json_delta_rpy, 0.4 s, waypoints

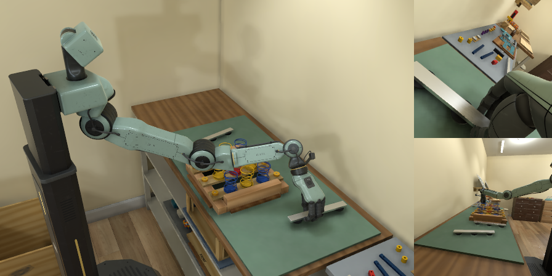R 668 -545 53, -2 0 -100, -10 -100 0, 22, tips 21 36 148, 26 77 150, 5 76 149, -16 74 145. Camera -312 -1288 1112, 48 71 -52, 83 -56 -1

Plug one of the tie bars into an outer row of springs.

{"arm": {"position": {"x": 35.0, "y": 71.4, "z": 53.3}, "rotation": {"roll": -0.5, "pitch": -0.7, "yaw": 27.0}, "grip": 0.06, "thumb": {"thumb_x": 1.3, "thumb_y": 29.0, "thumb_z": -10.8}, "index": {"index_x": -0.1, "index_y": -18.2, "index_z": -6.1}, "middle": {"middle_x": 0.0, "middle_y": -7.1, "middle_z": -2.8}, "ring": {"ring_x": 0.2, "ring_y": -4.1, "ring_z": -1.6}}}
